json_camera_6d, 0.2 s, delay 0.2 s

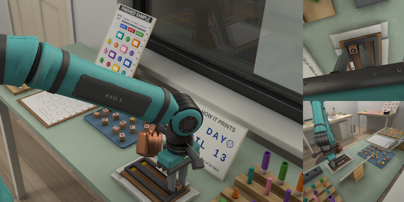R 68 223 1069, -2 85 52, -75 33 -57, 28. Camera 1536, 2 -85 -53
{"arm": {"position": [0.068, 0.223, 1.069], "rotation": [0.657, 0.406, -0.635, -0.753, 0.331, -0.568], "gripper": 0.028}}

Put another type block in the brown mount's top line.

{"arm": {"position": [0.062, 0.194, 1.064], "rotation": [0.580, 0.437, -0.688, -0.814, 0.288, -0.504], "gripper": 0.028}}
